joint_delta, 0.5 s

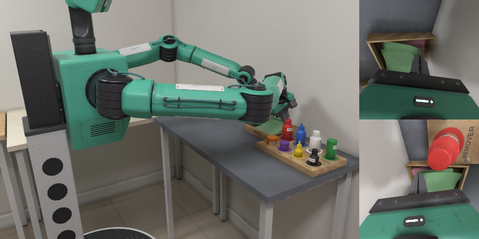R joints 84 32 -88 73 -110 65 134, 807 -205 68, 45 7 -89, -89 0 -45, 2. L joints 100 -3 -124 54 -73 42 141, 805 -92 71, 42 -26 -87, 90 -1 44, 3. Torso joints 531. Base. Camera -162 -1141 546, 42 85 -33, 89 -46 -5

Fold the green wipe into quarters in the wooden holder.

R478471500437494464474515 L451478504419503496455514 B500500500
